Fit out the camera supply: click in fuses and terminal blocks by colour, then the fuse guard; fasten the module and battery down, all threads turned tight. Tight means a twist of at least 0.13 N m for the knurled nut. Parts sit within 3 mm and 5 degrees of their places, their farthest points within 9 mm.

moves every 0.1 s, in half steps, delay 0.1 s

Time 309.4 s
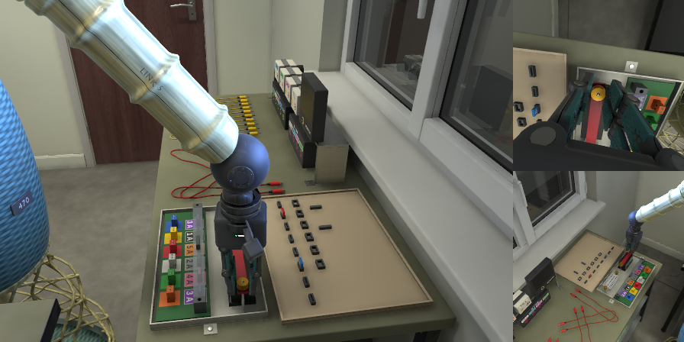C531 R494633380499600500400499492025e411488373

R500500500500390500500e507518401
R500500500500390500500
R500500500500390500500
R500500502500390500500e508534407
R500500502500390500500
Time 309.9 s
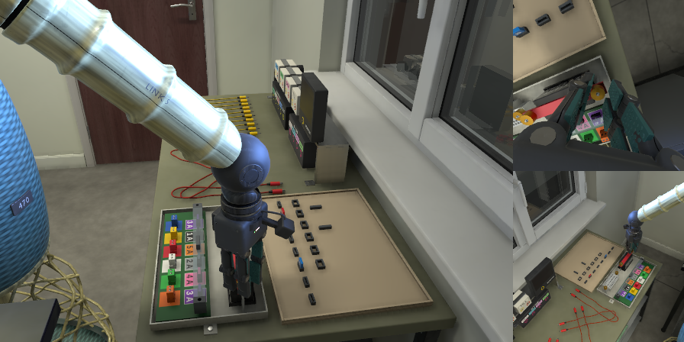C531 R494633380499600500457499410025e413493348

R500500500500390500500
R500500500500390502500e512546417
R500500502500390500500
R500502500500390500500e509552425
R498502500500390500500
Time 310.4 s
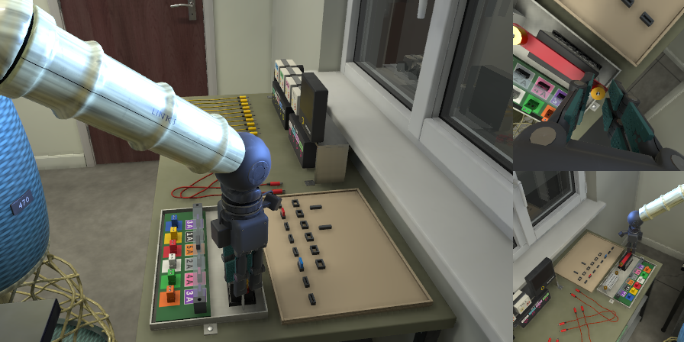C531 R494633381499600500556500417025e415504325

R500500500500390500500e509554437
R500500502500390500500
R500502502500390500500e509552450
R500502500500390500500
R500500500500390500500e506548456
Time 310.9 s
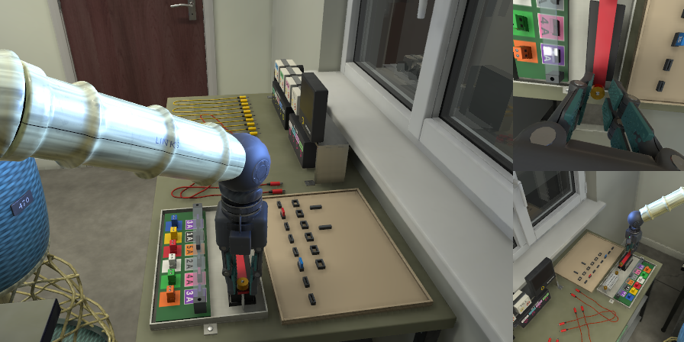C531 R494633381499600499600501506025e417519309

R498498500500390500500
R498500500500392502500e508546466
R500500500500394502500
R500500500500394500500e505540473
R500500500500394500500
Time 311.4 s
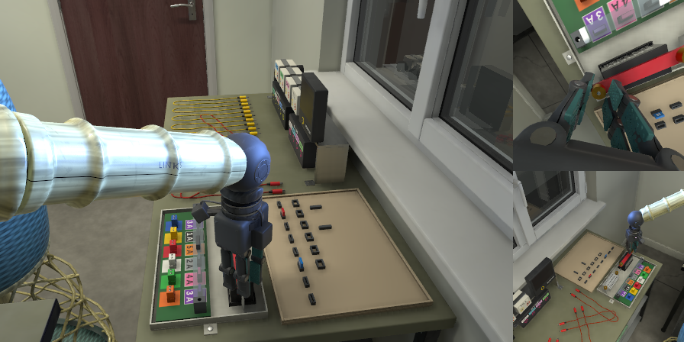C531 R494633381499600500547501588025e419531299

R498500500500394500500e506538477
R500500502502396500500
R498500500502416500500
R500500500500456500500
hold
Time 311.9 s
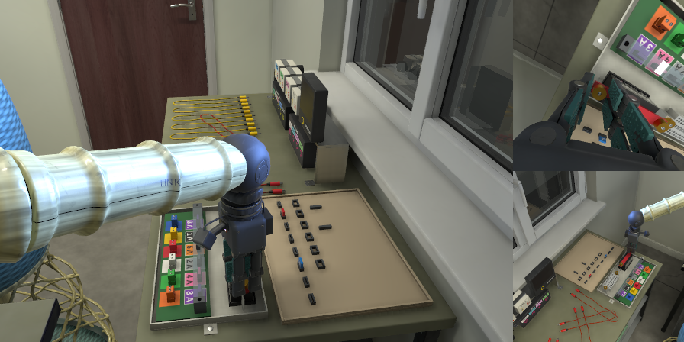C531 R494633381499600500457500590025e420540293

R500500502
R498500500500502500475
Re500506498
hold
hold
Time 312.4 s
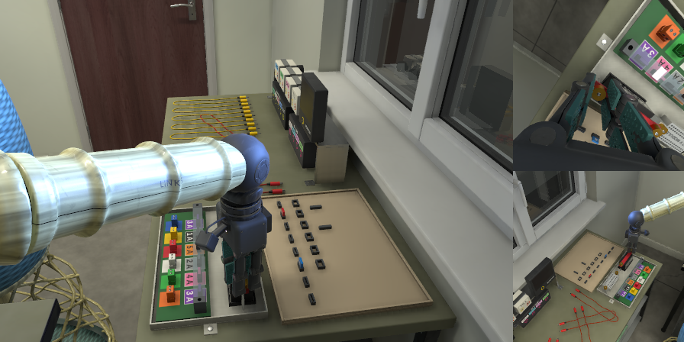C531 R494633381499600500453500588017e420540293

hold
hold
R500498500500520500500
R500500500500560500500
R500500500500592500500e497472515
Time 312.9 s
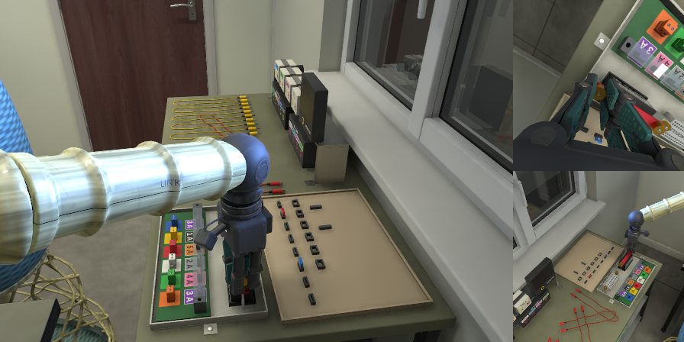C531 R494633381499600500463500593016e420540293

R500500500500604500500
R500500500500606500500e496464523
R502500500498606500500
R502500500498606500500e497462527
R502500500498608500500
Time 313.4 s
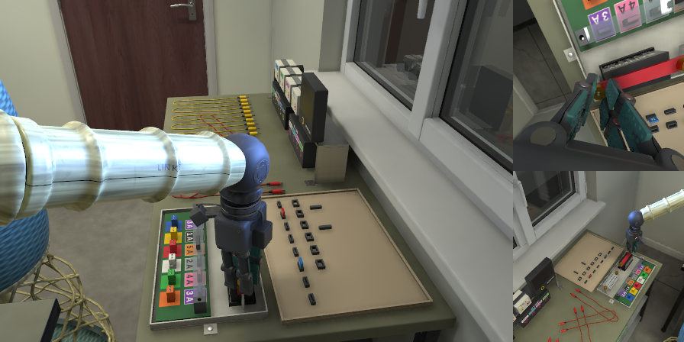C531 R494633381499600500555500583016e419531299

R502500500498610500500
R502500500498610500500e495454540
R502500500498612500500
R502500500500612500500
R502500500498610500500e493452552
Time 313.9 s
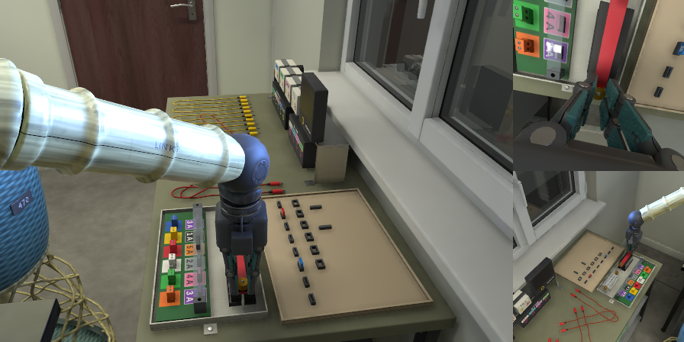C531 R494633381499600500600501495016e417519308

R502500500498610500500
R502500500500612500500
R500500500500610500500e492450568
R500500500498610500500
R500500500498612500500e494452578
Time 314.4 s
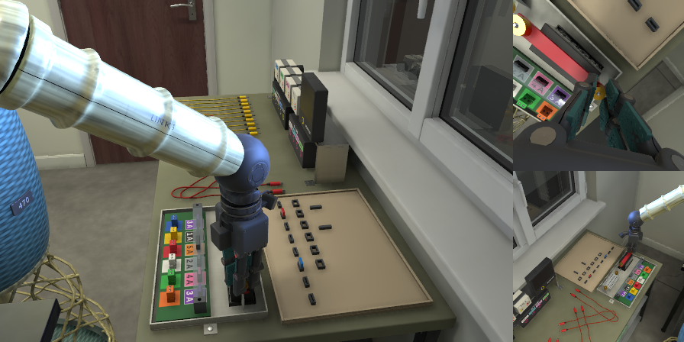C531 R494633381499600500546501411016e415506323

R500500500498612500500
R500500500498610500500
R500500500498610500500
R500500500498610500500e492468593
R500500500498610500500
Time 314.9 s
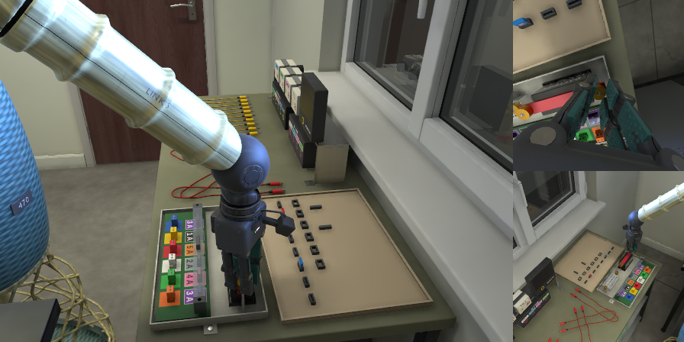C531 R494633381499600501447500415016e413494346

R500500500498610500500
R500500500498610502500e495482598
R500500500498610502500
R500500500498610502500
R500500500498608500500e497498598
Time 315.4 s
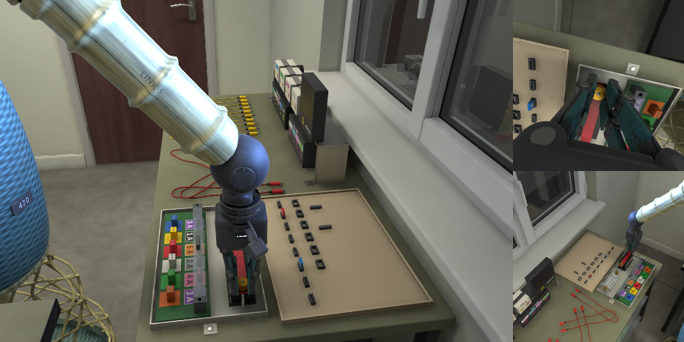C531 R494633380499600501400499503016e411488370

R500500500498598500500
R500500500498560500500
hold
hold
R500500498498498500510
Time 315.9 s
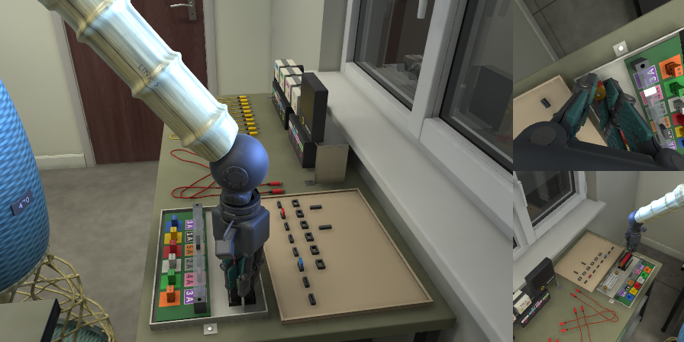C531 R494633380500600500418500557016e411488388

hold
hold
R500498500500500500500
hold
R500500502500484500500
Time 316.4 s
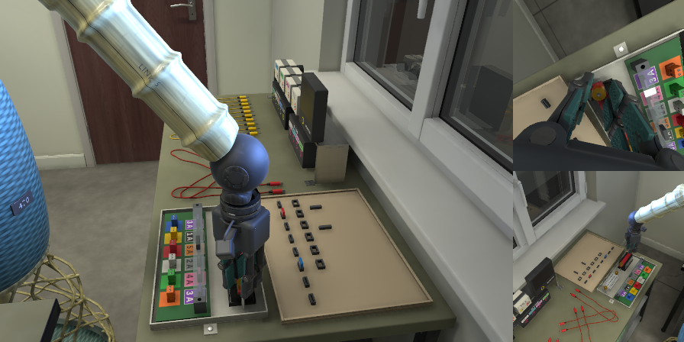C531 R494633380500600500418500557026e411488388

R500500502500462500500
R500500500500436500500
R498500500500412500500e504500420
R498500500500400502500
R500500500500398502500
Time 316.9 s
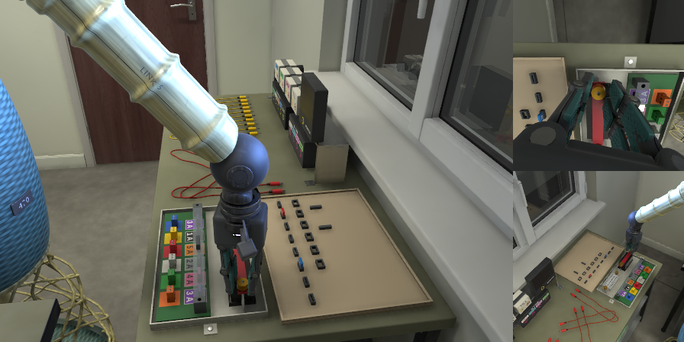C531 R494633380499600500400499505026e411488377

R502500500500398500500e506514408
R500500500500396500500
R500500500500396500500
R500500500500398500500e508526409
R500500502500398500500
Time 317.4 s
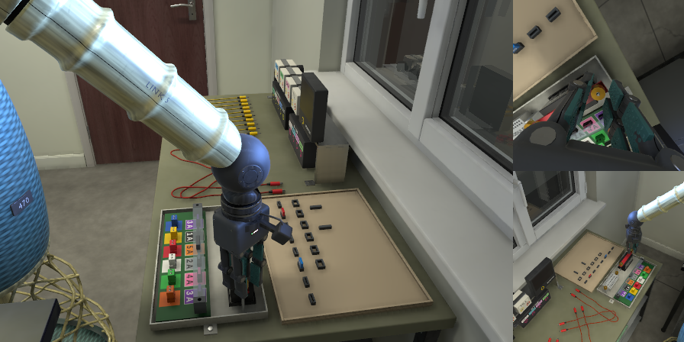C531 R494633380499600500440499420026e413492353

R500502500500398500500
R500500500500396500500
R500500502500398502500e508544417
R500500500500398502500
R500502500502398500500
